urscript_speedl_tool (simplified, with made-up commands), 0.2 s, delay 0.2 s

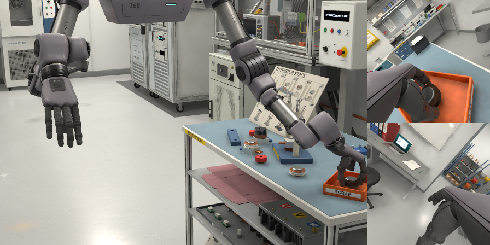R -277 344 1226, 0 100 0, 38 0 -93, 96, tips 15 -12 123, 26 105 124, 5 106 125, -16 106 122, -40 102 103. L 534 628 1626, 0 100 0, -95 0 -31, 47, tips 15 -15 124, 23 -76 126, 5 -77 125, -12 -43 56, -28 -40 51. Base. Camera 657, 0 25 97, 100 1 0

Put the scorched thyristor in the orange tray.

right: speedl(in_tool([0.000, 0.000, 0.000, 0.00, 0.00, 0.00]), a=5)
right: rq_move(0)
right: set_thumb([0.000, 0.000, 0.000])
right: set_index([0.000, 0.000, 0.000])
right: set_middle([0.000, 0.000, 0.000])
right: set_ring([0.000, 0.000, 0.000])
right: set_little([0.000, 0.000, 0.000])
left: speedl(in_tool([0.000, -0.001, 0.005, 0.00, 0.00, 0.00]), a=5)
left: rq_move(171)
left: set_thumb([0.000, 0.000, 0.000])
left: set_index([0.000, 0.000, 0.000])
left: set_middle([0.000, 0.000, 0.000])
left: set_ring([0.000, 0.000, 0.000])
left: set_little([0.000, 0.000, 0.000])
set_base([0.000, 0.000, 0.00])
